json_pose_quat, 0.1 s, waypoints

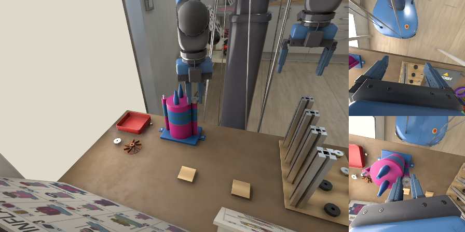R 369 -114 163, 0 0 -100, -35 94 0, 23. L 213 171 215, 0 0 -100, 0 100 0, 94. Base. Camera 830 22 462, -73 -33 -60, -36 93 -8
{"right": {"position": [0.369, -0.114, 0.163], "rotation": [0.002, -0.176, 0.984, 0.000], "gripper": 0.023}, "left": {"position": [0.213, 0.171, 0.215], "rotation": [0.000, 0.000, -1.000, 0.000], "gripper": 0.094}, "base": [0.000, 0.000, 0.000]}

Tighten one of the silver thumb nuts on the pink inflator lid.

{"right": {"position": [0.368, -0.114, 0.163], "rotation": [0.000, 0.242, 0.970, 0.001], "gripper": 0.013}, "left": {"position": [0.213, 0.171, 0.214]}, "base": [0.000, 0.000, -0.001]}
